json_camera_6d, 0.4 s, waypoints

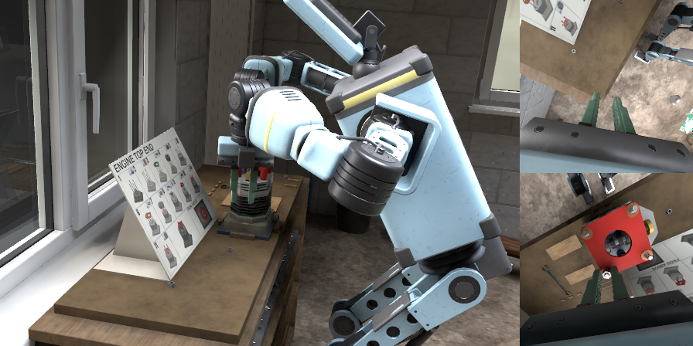R -43 -60 1658, -6 95 29, -39 25 -89, 18. L -36 48 1170, -8 94 34, 99 5 9, 24. Base. Camera 665, 7 -95 -29
{"right": {"position": [-0.043, -0.060, 1.658], "rotation": [0.919, 0.169, -0.355, -0.388, 0.248, -0.888], "gripper": 0.018}, "left": {"position": [-0.036, 0.048, 1.170], "rotation": [-0.065, -0.341, 0.938, 0.995, 0.052, 0.088], "gripper": 0.024}, "base": [0.000, 0.000, 0.000]}

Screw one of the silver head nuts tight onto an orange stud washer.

{"right": {"position": [-0.043, -0.060, 1.658], "rotation": [0.919, 0.169, -0.355, -0.388, 0.248, -0.888], "gripper": 0.000}, "left": {"position": [-0.036, 0.048, 1.170], "rotation": [-0.065, -0.341, 0.938, 0.995, 0.052, 0.088], "gripper": 0.024}, "base": [0.000, 0.000, 0.000]}
